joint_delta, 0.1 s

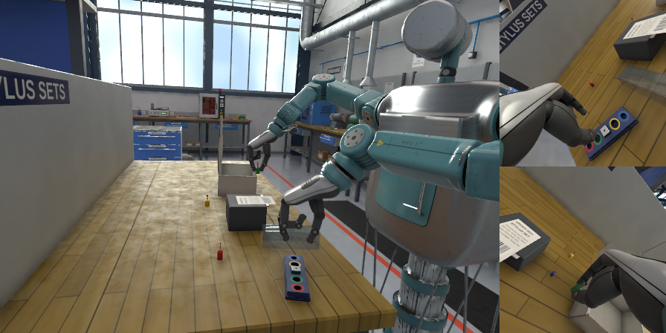R joints -25 111 15 128 56 -49 75, 439 -358 137, 0 0 -100, 99 -14 0, 3, tips 15 33 124, 16 58 126, 7 45 62. L joints 82 45 -87 121 45 -71 64, 468 120 100, 0 0 -100, -95 32 -1, 20, tips 15 -22 124, 15 -71 126, 7 -43 74. Torso joints 357. Base. Camera 699 646 365, -22 -95 -21, -98 21 5

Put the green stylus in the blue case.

R500500500500500500500497t501508498i501492497m500500500 L504500502501507497499501t500500500i499500500m500500500 B500500500
